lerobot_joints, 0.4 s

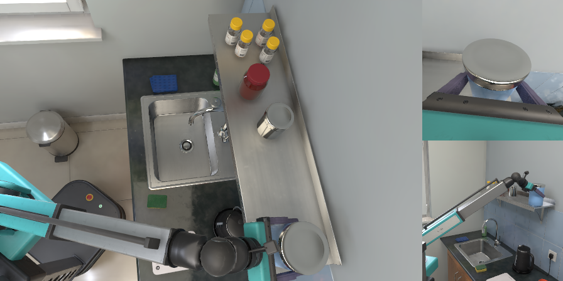R joints 64 124 357 14 -67 -13, 511 -829 1592, 55 -66 -51, -77 -64 0, 116. Torso joints 716. Camera 337 -548 2359, 33 8 -94, 59 -80 13
{"j1.pos": 64.4, "j2.pos": 124.3, "j3.pos": 356.9, "j4.pos": 13.5, "j5.pos": -66.7, "j6.pos": -12.7, "grip.pos": 90, "t1.pos": 715.6}

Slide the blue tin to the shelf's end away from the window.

{"j1.pos": 64.4, "j2.pos": 124.2, "j3.pos": 356.5, "j4.pos": 13.5, "j5.pos": -66.7, "j6.pos": -12.7, "grip.pos": 100, "t1.pos": 715.6}
